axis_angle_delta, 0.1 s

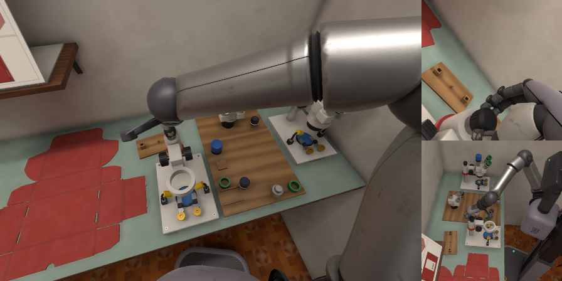R 414 139 223, -1 0 -100, 90 43 -1, 22, tips 12 22 104, 21 56 105, 5 58 105, -8 34 53. Base. Camera 125 4 589, 59 5 -81, 8 -100 0

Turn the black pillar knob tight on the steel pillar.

position: 0.0 0.1 0.1; rotation: 0.00 -0.01 -1.00 34.0; gripper: 0.7; thumb: 0.2 1.6 -0.5; index: -0.2 -1.1 -0.3; middle: 0.0 -0.8 -0.2; ring: 0.0 0.0 -0.2
base: 0.0 0.0 0.0
